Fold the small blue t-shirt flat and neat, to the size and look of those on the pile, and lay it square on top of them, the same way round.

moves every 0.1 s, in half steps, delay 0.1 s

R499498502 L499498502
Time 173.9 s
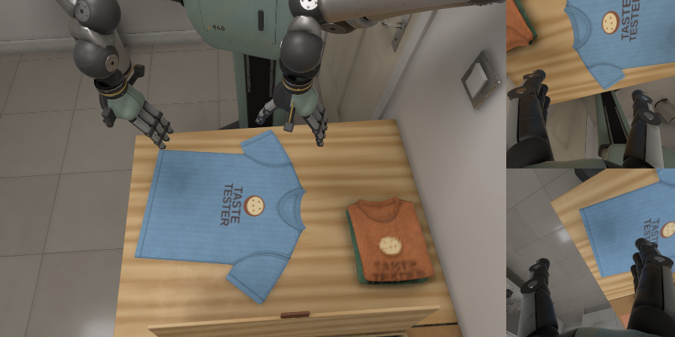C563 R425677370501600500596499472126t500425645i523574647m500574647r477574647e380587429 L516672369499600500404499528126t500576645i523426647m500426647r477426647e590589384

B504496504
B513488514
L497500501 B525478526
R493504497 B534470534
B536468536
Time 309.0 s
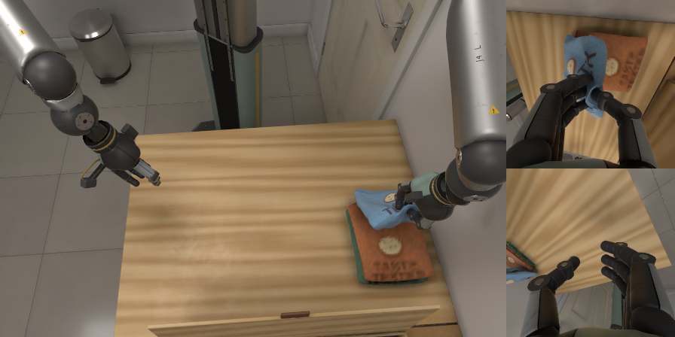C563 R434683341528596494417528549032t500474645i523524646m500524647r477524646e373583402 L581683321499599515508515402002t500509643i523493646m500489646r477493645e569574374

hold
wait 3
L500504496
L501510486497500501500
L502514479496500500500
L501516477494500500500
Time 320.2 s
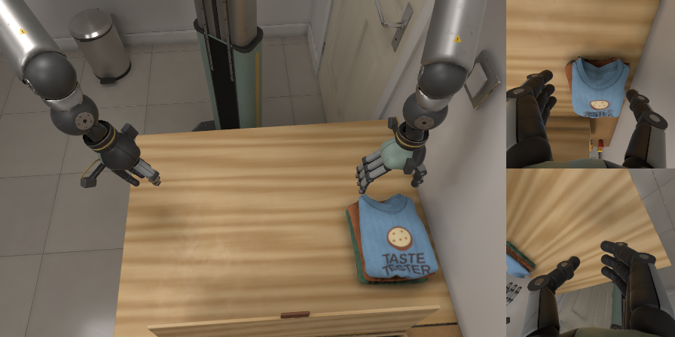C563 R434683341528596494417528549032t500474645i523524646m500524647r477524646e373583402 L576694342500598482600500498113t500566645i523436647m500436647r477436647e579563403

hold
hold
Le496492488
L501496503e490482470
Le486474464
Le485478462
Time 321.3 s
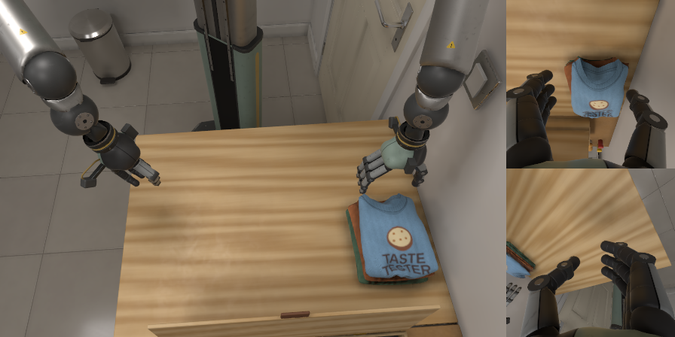C563 R434683341528596494417528549032t500474645i523524646m500524647r477524646e373583402 L577694342500598483600500498113t500566645i523436647m500436647r477436647e573554389

Le483490467
L500498504e481490467
L500498504500498500500e481492467
Le481494467
Le481496467
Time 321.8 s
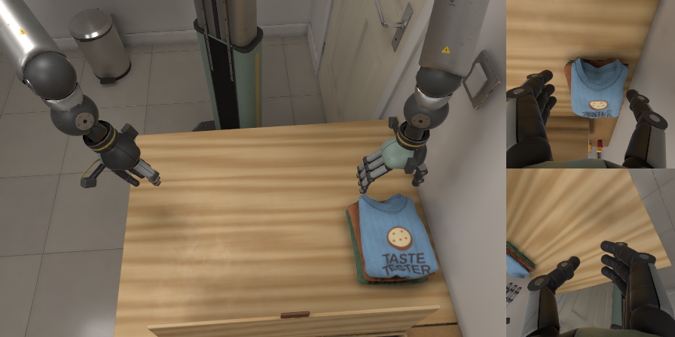C563 R434683341528596494417527549032t500474645i523524646m500524647r477524646e373583402 L576694342500599483600500499113t500566645i523436647m500436647r477436647e568551381

L501496503e480494468
Le481496471
Le481500471
Le480500470
Le478502468
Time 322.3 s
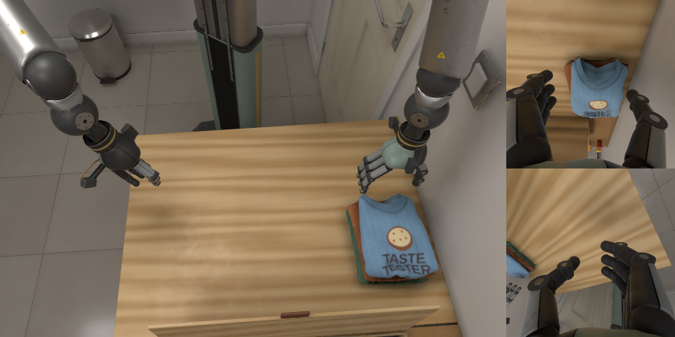C563 R434683341528596494417527549032t500474645i523524646m500524647r477524646e373583402 L577694342500598483600500499113t500566645i523436647m500436647r477436647e562549373

Le477502467
Le478504470
Le479506472
Le479506472
L501496503e476508469
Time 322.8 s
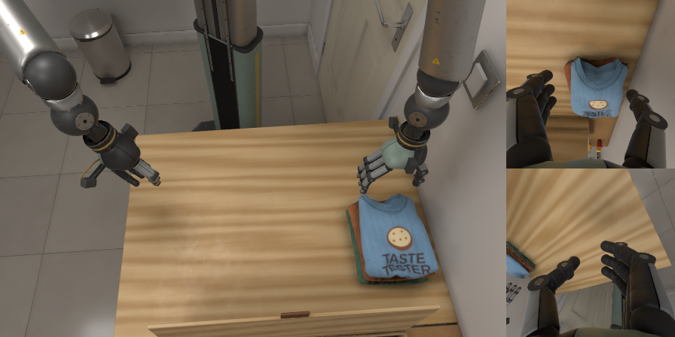C563 R434683341528596494417527549032t500474645i523524646m500524647r477524646e373583402 L576694342500598483600500499113t500566645i523436647m500436647r477436647e556550364

L501496503e476510469
Le475512471
Le473512470
Le473514470
L501498503e473516470
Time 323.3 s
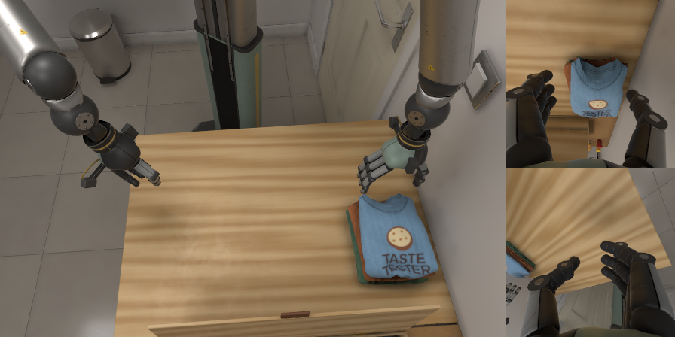C563 R434683341528596494417528549032t500474645i523524646m500524647r477524646e373583402 L576694342500599483600500498113t500566645i523436647m500436647r477436647e548552356

L500500506498500499500e479518477
L500504517494498500500e497516492
L498510525487496499500
L497514533485496500500
L497516533483496500500
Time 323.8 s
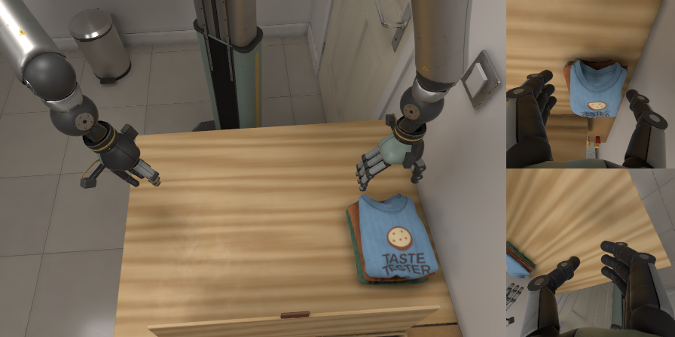C563 R434683341528596494417528549032t500474645i523524646m500524647r477524646e373583402 L576696346500597476600500501113t500566645i523436647m500436647r477436647e548557355

L497518535483494500500
L496522533481494499500
L496524533481496499500
L496526531478498500500
L495528528478500500500
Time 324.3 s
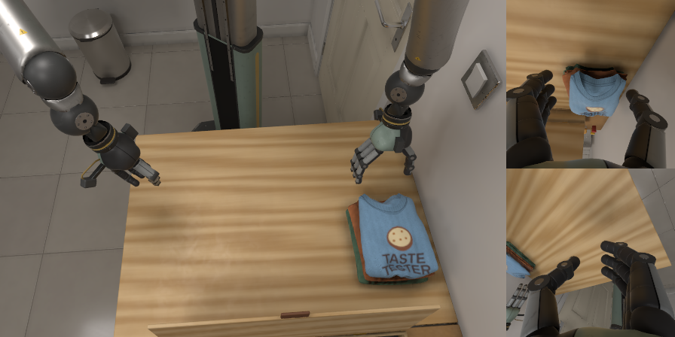C563 R433683341528596494417528549032t500474645i523524646m500524647r477524646e373583402 L576703354502591459600500505113t500566645i523436647m500436647r477436647e558567361

L496530526478500500500
L497530523477500499500
L496532520477500497500
L495532517479500498500
L495530517479500498500
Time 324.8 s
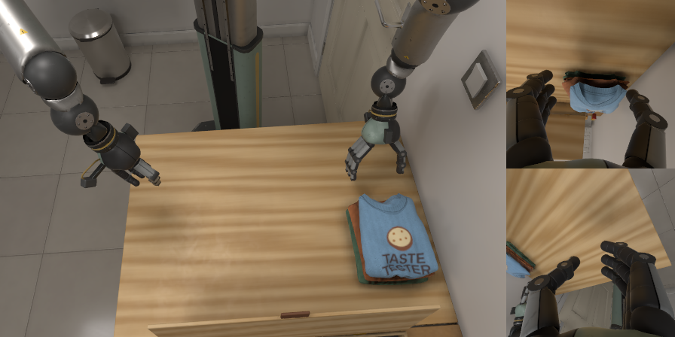C563 R434683341528596494417528549032t500474645i523524646m500524647r477524646e373583402 L575712359503581442600500505113t500566645i523436647m500436647r477436647e568585373

L496528516481500499500
L497528512483500500500
L497526507483500500500
L497522507486500499500
hold
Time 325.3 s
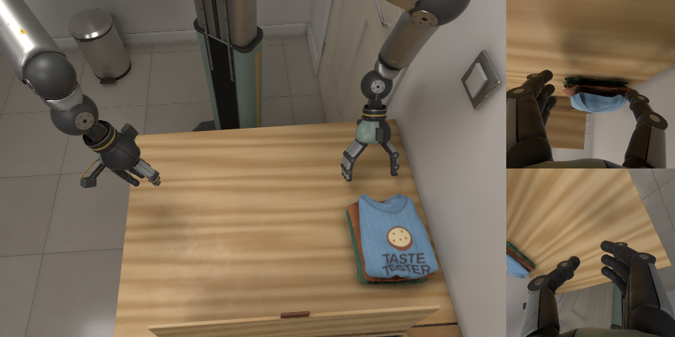C563 R434683341528596494417528549032t500474645i523524646m500524647r477524646e373583402 L574719361504571430600500505113t500566645i523436647m500436647r477436647e572600385

hold
L499498502
hold
L499500502497500501500
L501502496496500500500
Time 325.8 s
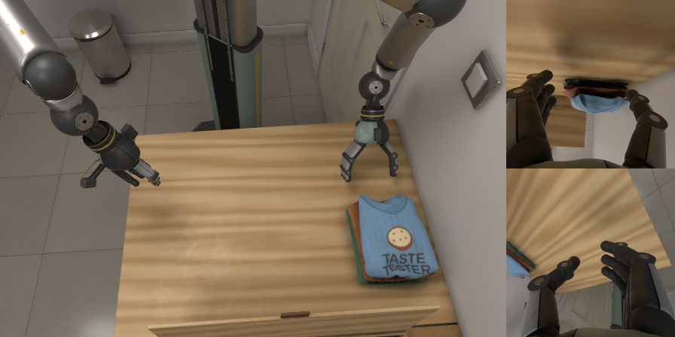C563 R433683341528596494417528549032t500474645i523524646m500524647r477524646e373583402 L574720361504570429600500505113t500566645i523436647m500436647r477436647e572601386

L502504490492500499500
L501504486487500499500
L504506484487500499500
L504506484487500499500
L502506484487500499500
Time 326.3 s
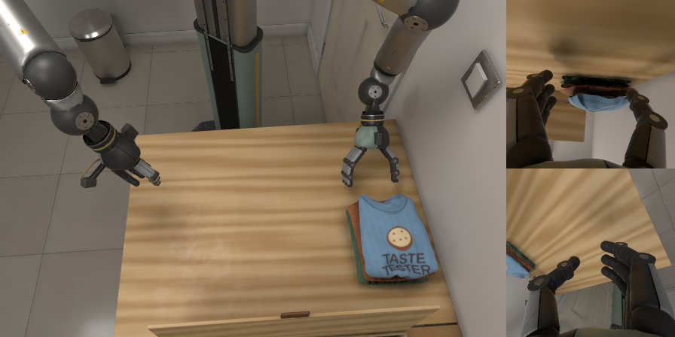C563 R434683341528596494417528549032t500474645i523524646m500524647r477524646e373583402 L575721357504563422600500505113t500566645i523436647m500436647r477436647e572607390

L501506486489500500500
L502502490491500501500
L501500498
hold
hold
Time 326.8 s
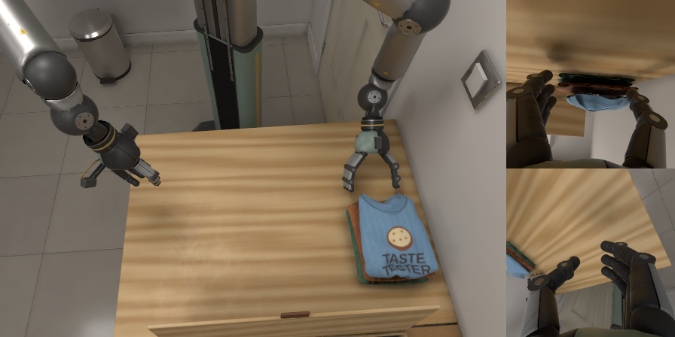C563 R434683341528596494417528549032t500474645i523524646m500524647r477524646e373583402 L576722354504558419600500505113t500566645i523436647m500436647r477436647e571610393

L489490511504498500500t500497500i500501500m500501500r500502500
L480482518508498501500t500494500i500504500m500504500r500505500
L477476519510500502500t500490500i500508500m500508500r500509500
L475476518510500502500t500490500i500510500m500510500r500511500
L474476517512498503500t500492500i500510500m500510500r500511500
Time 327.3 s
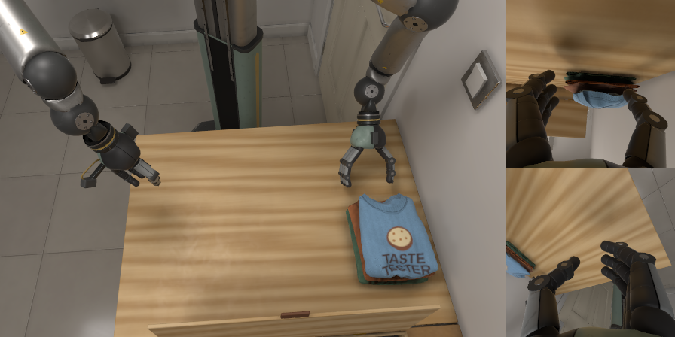C563 R434683341528596494417528549032t500474645i523524646m500524647r477524646e373583402 L571718358504564423600501506098t500558645i523443647m500443647r477444647e572604388

L474478516512498503500t500494500i500510500m500510500r500511500
L472480510512498503500t500495500i500510500m500510500r500511500
L472482506512498503500t500494500i500511500m500510500r500512500
L470482499513498501500t500493500i500511500m500511500r500512500
L467484496512496498500t500491500i500511500m500511500r500512500
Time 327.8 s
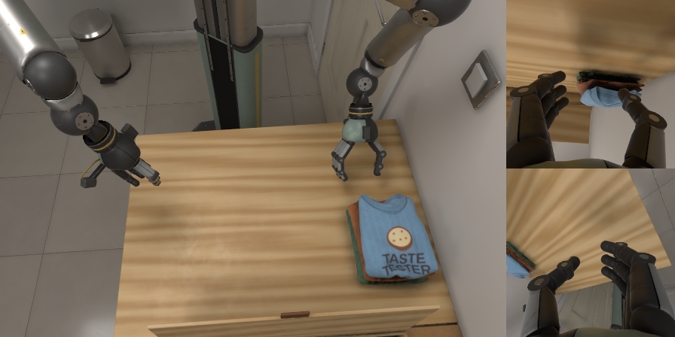C563 R434683341528596494417527549032t500474645i523524646m500524647r477524646e373583402 L564714359505573432600502509076t500551645i523458647m500457647r477461647e571595380

L463486490512494496500t500491500i500511500m500511500r500510500
L462488487513492494500t500491500i500506500m500510500r500505500
L459488484512492492500t500491500i500505500m500505500r500504500
L462488483513490490500t500490500i500505500m500504500
L463488479513488490500t500489499m500502499
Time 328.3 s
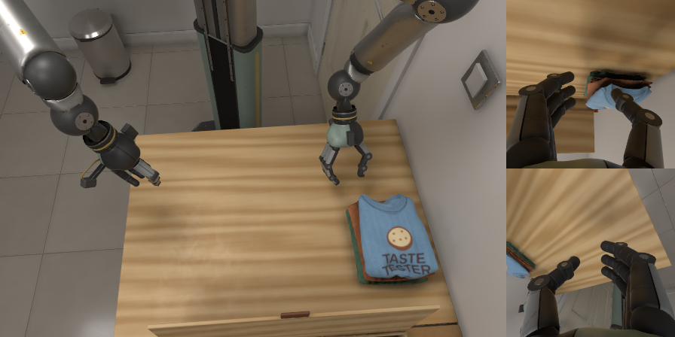C563 R434683341528596494417527549032t500474645i523524646m500524647r477524646e373583402 L554711355515580441598494516053t500539646i523468647m500469647r477470647e567586372

L468488478511488489500t500497499i500504499m500504499r500503499
L472488478509488493500t500499500i500501500m500501500r500501500
L478486478510486497500t500498500
L489486478510484502500i500501500m500501500
L494486476509484506500t500494499i500503499m500503499r500502499
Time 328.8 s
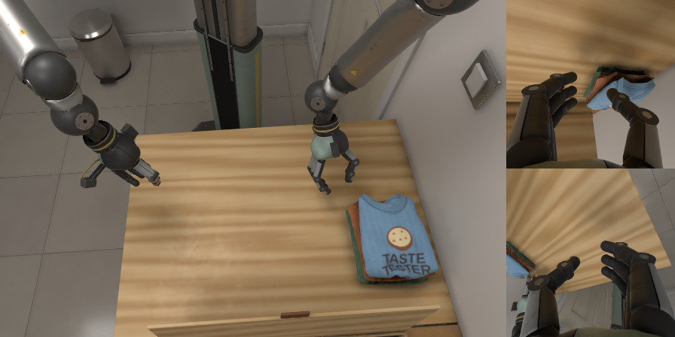C563 R434683341528596494417527549032t500474645i523524646m500524647r477524646e373583402 L547708348525584451595488528045t500533645i523471647m500471647r477472647e564576366

L498486478507482509500t500498500i500500499m500500499r500499500
L500486474507480509500i500499500m500499500r500499500
L499486470505478509500
L500486468505476509500
L501486466504476510500
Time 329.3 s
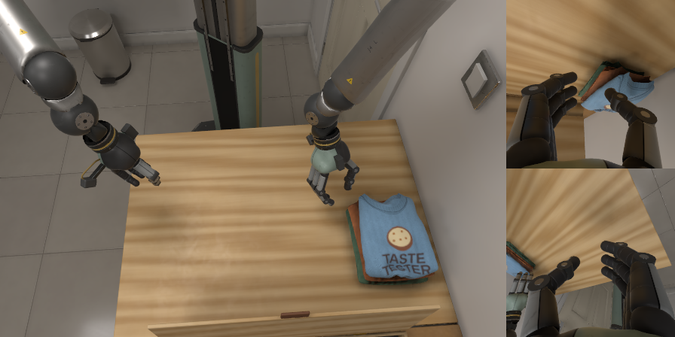C563 R434683341528596494417528549032t500474645i523524646m500524647r477524646e373583402 L547705340526588460589494545043t500531645i523471647m500471647r477471647e561568364

L502484464504476510500t500499500
L501486466503474508500
L502486464503474508500
L500486463503474510500
L500486463501474507500
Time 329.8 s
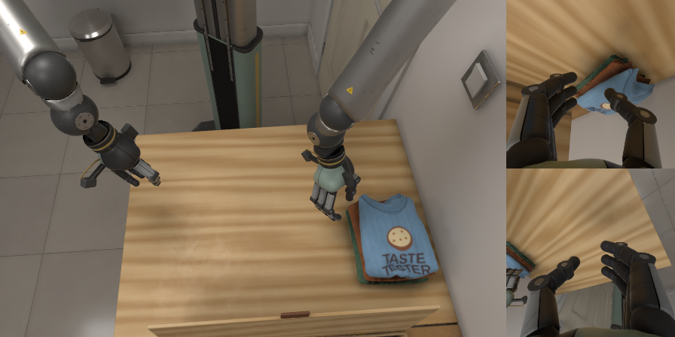C563 R434683341528596494417528549032t500474645i523524646m500524647r477524646e373583402 L547701329526591469576500565042t500531645i523471647m500471647r477471647e561566365

L500486468501474507500
L500486468501476507500
L501488470501476507500
L505488472501476507500
L509488473501476507500
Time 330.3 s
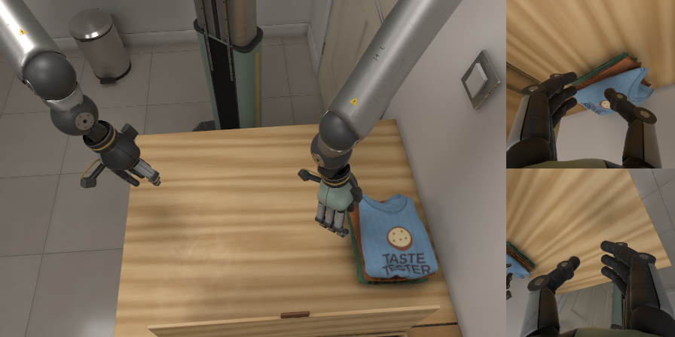C563 R434683341528596494417528549032t500474645i523524646m500524647r477524646e373583402 L548698320526594477559504581042t500531645i523471647m500471647r477471647e562568365

L510488476501474509500
L513490477501474509500
L520488478501474509500
L522488478502476512500
L523488479502476512500
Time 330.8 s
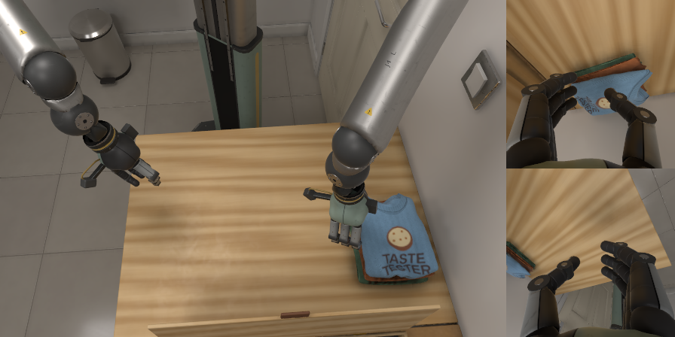C563 R434683341528596494417528549032t500474645i523524646m500524647r477524646e373583402 L552696313522596484537507593042t500531645i523471647m500471647r477471647e562568366

L525490480500476511500
L527490481500478511500
L529490481503480510500
L531490482503480510500
L530492484503482510500
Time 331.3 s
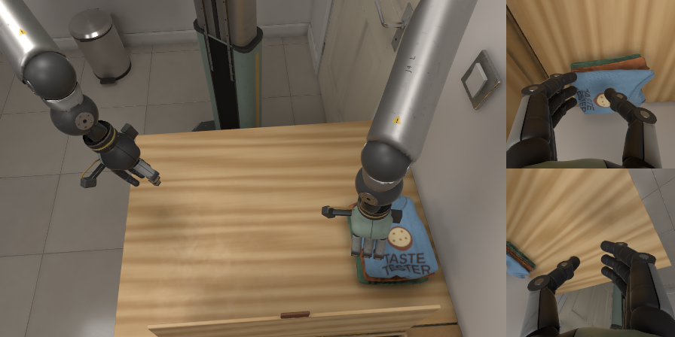C563 R434683341528596494417528549032t500474645i523524646m500524647r477524646e373583402 L560694307515598490516508598042t500531645i523471647m500471647r477471647e563569366

L528490483503484510500
L528492483501484507500
L528492483501486507500
L529494486503488508500
L532492485502490505500
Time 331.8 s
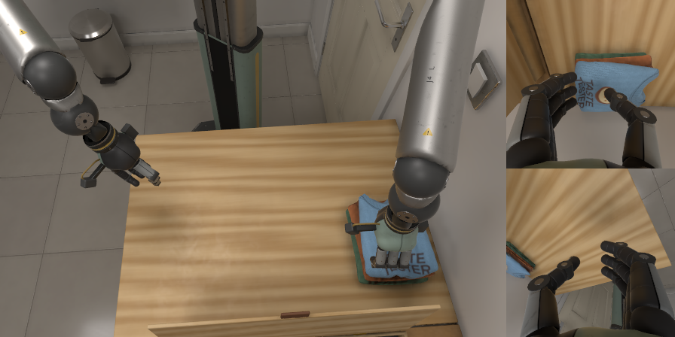C563 R434683341528596494417528549032t500474645i523524646m500524647r477524646e373583402 L568693302508600494502506600042t500531645i523471647m500471647r477471647e563573366

L536494486502492505500
L539492488502492505500
L539494490502492505500
L539494490500492504500
L539494490500494504500
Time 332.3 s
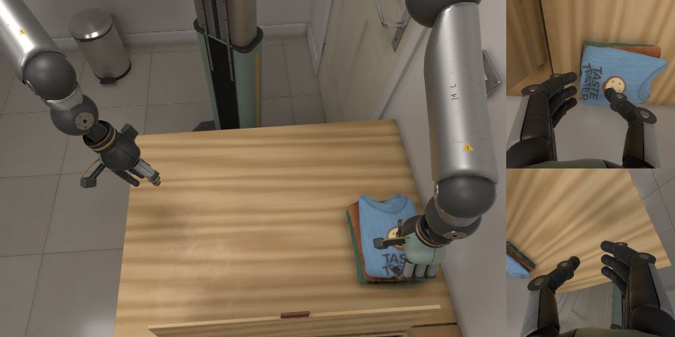C563 R434683341528596494417528549032t500474645i523524646m500524647r477524646e373583402 L579692297503600497493503600042t500531645i523471647m500471647r477471647e562586365

L533494494500496504500
L514496503501498503500
hold
R499498504
L497496507500500500500
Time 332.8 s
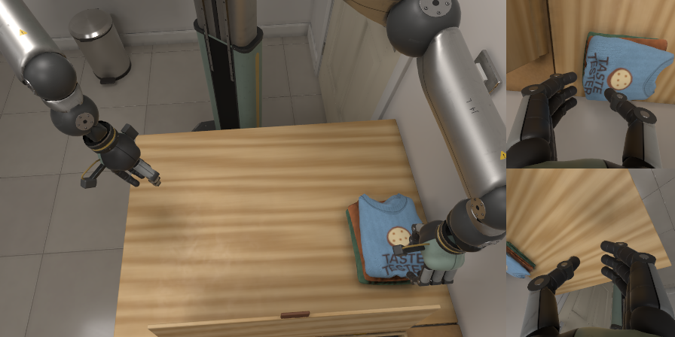C563 R433683341528596494417528549032t500474645i523524646m500524647r477524646e373583402 L583692296500600498491502600042t500531645i523471647m500471647r477471647e559593363

hold
hold
hold
R499508504e507514499 L499506508e494518498
R499524504e507530499 L499522508e494536498
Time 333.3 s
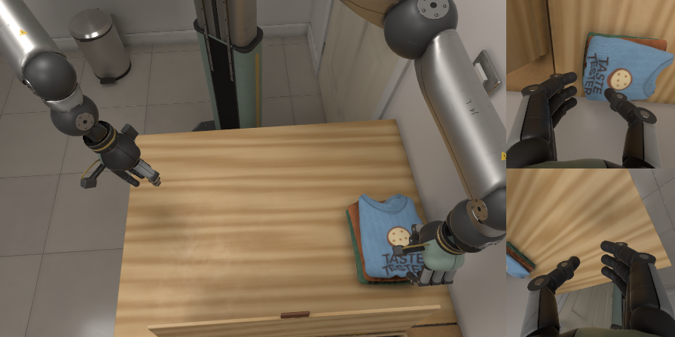C563 R434684341528596494417527549032t500474645i523524646m500524647r477524646e373584402 L583693296500600498491502600042t500531645i523471647m500471647r477471647e558595362

R499540504e507544499 L497538507e495548496
R501548503e510550497 L498546506e493554495
R501550503e510552497 L498550506e491556494
R499548504e507548499 L497546507e493552495
R499538504e507542499 L497536507e496544499
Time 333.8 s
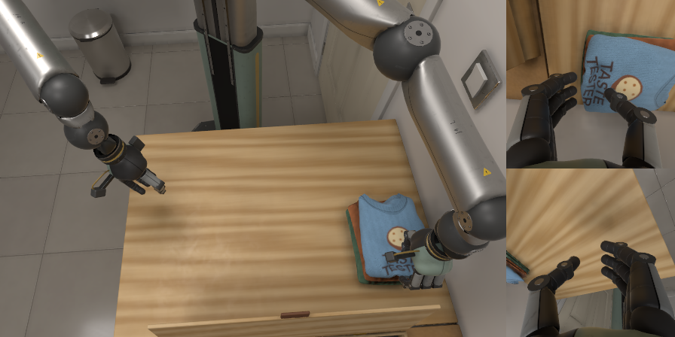C563 R434697341528596494417528549032t500474645i523524646m500524647r477524646e373597402 L583706296500600498491502600042t500531645i523471647m500471647r477471647e557608361

R499524504e504534500 L499522508e502534501
Le500518500
hold
hold
hold
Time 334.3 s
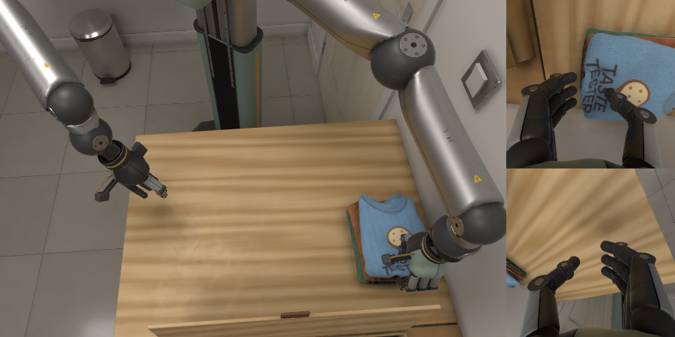C563 R433700341528596494417528549032t500474645i523524646m500524647r477524646e373601402 L583709296500600498491502600042t500531645i523471647m500471647r477471647e558612362

L497498507
hold
Le494514498
L498496506e489522500
Le488522497
Le490520498
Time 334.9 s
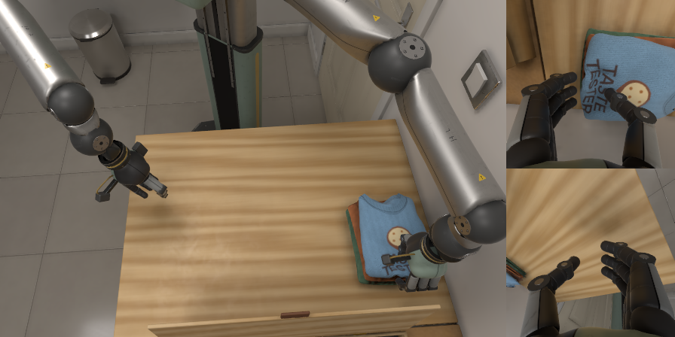C563 R434700341528596494417528549032t500474645i523524646m500524647r477524646e373601402 L583709295500600498491502600042t500531645i523471647m500471647r477471647e557615362

Le490520498
Le490520498
L497496507e489520500
Le493520501
Le493518501
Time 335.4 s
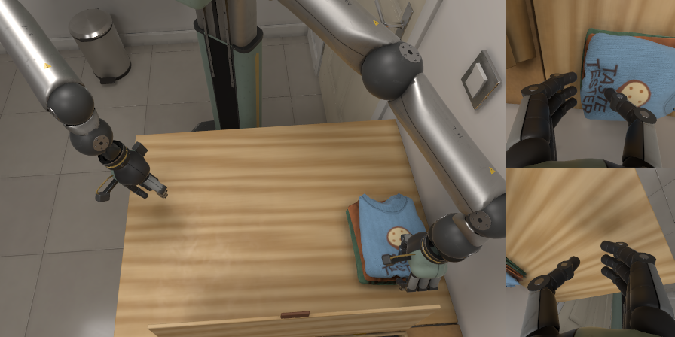C563 R434700341528596494417528549032t500474645i523524646m500524647r477524646e373601402 L583709296500600498491501600042t500531645i523471647m500471647r477471647e556619362

L499494504499500497500e491524501
Le490530503
hold
Le491518501
Le490522503
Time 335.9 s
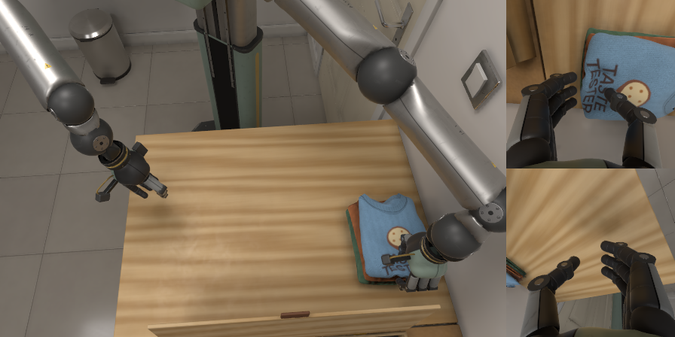C563 R434700341528596494417528549032t500474645i523524646m500524647r477524646e373601402 L583709296501600498491502600042t500531645i523471647m500471647r477471647e555624363

Le489522500
Le491520501
Le489520500
L499496504e488522502
Le488522502
